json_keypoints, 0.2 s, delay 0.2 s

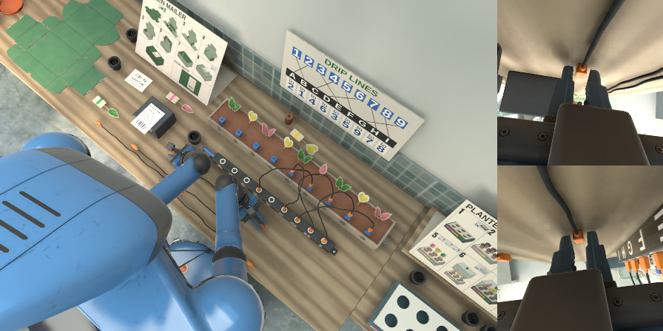R 387 -74 23, 0 -71 -71, 100 0 0, 18. L 387 360 23, 0 71 -71, -100 0 0, 18. Base. Camera 103 -252 1510, 27 23 -94, 64 -77 0
{"right": {"points": [387.3, 10.8, 108.1, 368.1, -74.0, 23.3, 406.0, -74.2, 23.3]}, "left": {"points": [387.2, 274.8, 108.3, 367.9, 359.5, 23.3, 405.8, 359.6, 23.3]}, "base": [0.0, 0.0, 0.000]}

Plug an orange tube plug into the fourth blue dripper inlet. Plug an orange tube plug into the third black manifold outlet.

{"right": {"points": [386.7, 10.1, 104.2, 367.5, -74.7, 19.4, 405.4, -74.9, 19.4]}, "left": {"points": [386.8, 274.0, 104.8, 367.6, 358.5, 19.7, 405.5, 358.7, 19.7]}, "base": [0.0, -0.1, 0.000]}
